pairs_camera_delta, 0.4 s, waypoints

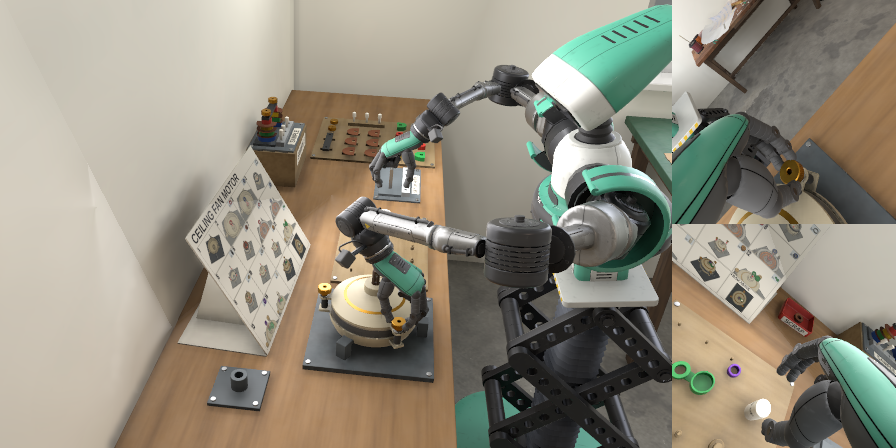R 144 -105 1671, -3 86 52, -99 -8 7, 51, tips 15 14 124, 23 80 125, 6 80 125, -10 40 66, -22 39 60. L 123 184 1283, -3 85 52, -92 -23 32, 19, tips 16 -29 124, 25 -63 126, 6 -62 125, -10 -42 56, -22 -42 51. Base. Camera 926, 3 -85 -52

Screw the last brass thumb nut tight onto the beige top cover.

R: position x=+0 y=+0 z=+0 grip=-1 thumb thumb_x=+0 thumb_y=+1 thumb_z=+0 index index_x=+0 index_y=+0 index_z=+0 middle middle_x=+0 middle_y=-1 middle_z=+0 ring ring_x=+0 ring_y=+0 ring_z=+0 little little_x=+0 little_y=+0 little_z=+0 | L: position x=-2 y=+0 z=+0 rotation rx=-1.0 ry=+15.0 rz=+9.5 grip=-15 thumb thumb_x=+0 thumb_y=-17 thumb_z=-6 index index_x=-2 index_y=+12 index_z=-4 middle middle_x=+0 middle_y=+6 middle_z=-2 ring ring_x=+0 ring_y=+0 ring_z=+0 little little_x=+0 little_y=+0 little_z=+0 | base forward=+0 left=+0 turn_left=+0.0
